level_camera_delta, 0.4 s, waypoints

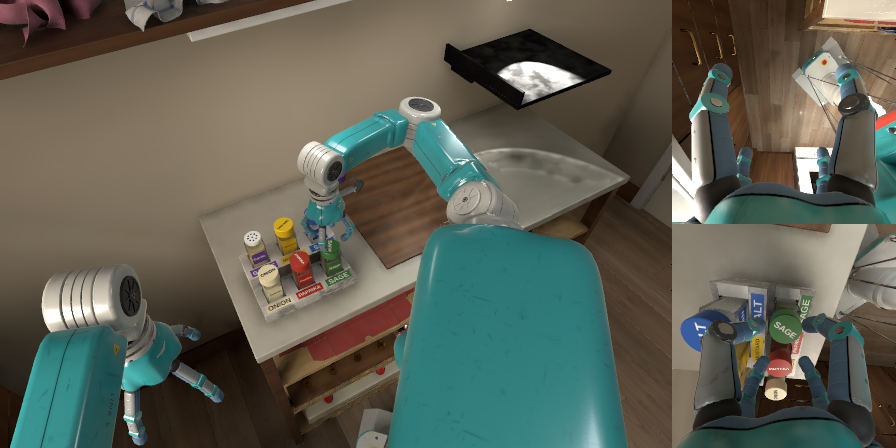R -54 741 624, 0 100 1, -19 1 -98, 56, tips 0 -35 123, 34 0 123, 0 35 123, -34 0 123. L -259 571 224, 0 100 0, 27 0 96, 126, tips 0 73 123, 73 0 123, 0 -73 123, -73 0 123. Base. Camera 1659, -4 75 66, 100 5 0

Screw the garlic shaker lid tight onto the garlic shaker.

R503463549500447500502t500499500i501500500m500501500r499500500 L500500500500500500500 B500500500
